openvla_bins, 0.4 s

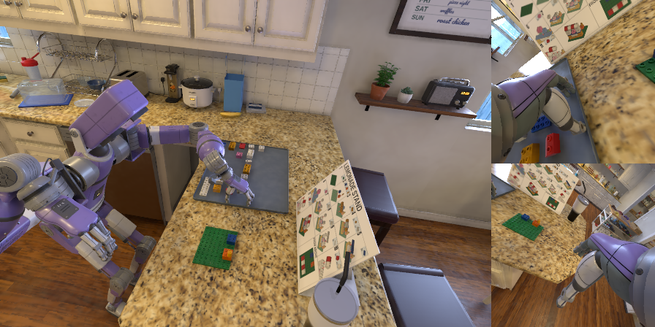R -377 190 609, -8 81 58, 96 22 -18, 96, tips 15 -12 123, 21 106 124, 4 106 125, -13 107 122. L -33 166 1076, -8 81 58, -100 -9 0, 70, tips 16 -4 124, 24 -89 125, 7 -89 125, -10 -40 66. Base. Camera 782, 8 -81 -58

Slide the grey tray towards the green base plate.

128 128 128 128 128 128 255 128 128 128 128 128 128 128 128 128 128 128 128 131 104 125 128 128 128 109 127 118 128 128 137 128 127 138 128 128 128 128 128 128 128
